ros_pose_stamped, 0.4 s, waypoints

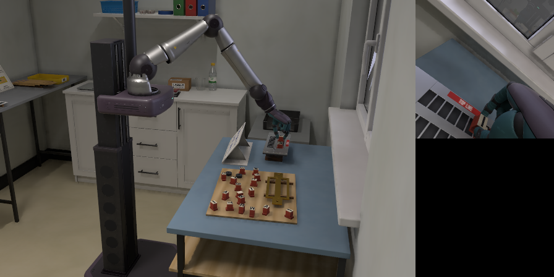R 638 213 100, 0 0 -100, 100 1 0, 7, tips 15 32 124, 15 62 125, 6 45 63, -10 43 56, -22 42 51. Base. Camera 750 -1660 750, -22 91 -34, 97 24 1
pose: {position: {x: 0.6381, y: 0.2133, z: 0.0999}, orientation: {x: 0.703, y: 0.711, z: -0.001, w: 0.002}}
gripper: {position: 0.0066}
thumb: {thumb_x: 0.0154, thumb_y: 0.0317, thumb_z: 0.1240}
index: {index_x: 0.0153, index_y: 0.0619, index_z: 0.1253}
middle: {middle_x: 0.0065, middle_y: 0.0447, middle_z: 0.0634}
ring: {ring_x: -0.0101, ring_y: 0.0429, ring_z: 0.0561}
little: {little_x: -0.0222, little_y: 0.0419, little_z: 0.0507}
base: {forward: 0.0000, left: 0.0000, turn_left: 0.000}

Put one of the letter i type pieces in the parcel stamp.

pose: {position: {x: 0.6385, y: 0.2129, z: 0.0806}, orientation: {x: 0.702, y: 0.713, z: -0.002, w: 0.002}}
gripper: {position: 0.0000}
thumb: {thumb_x: 0.0163, thumb_y: 0.0411, thumb_z: 0.1212}
index: {index_x: 0.0167, index_y: 0.0520, index_z: 0.1223}
middle: {middle_x: 0.0064, middle_y: 0.0443, middle_z: 0.0637}
ring: {ring_x: -0.0102, ring_y: 0.0430, ring_z: 0.0560}
little: {little_x: -0.0219, little_y: 0.0419, little_z: 0.0506}
base: {forward: 0.0000, left: 0.0001, turn_left: 0.000}
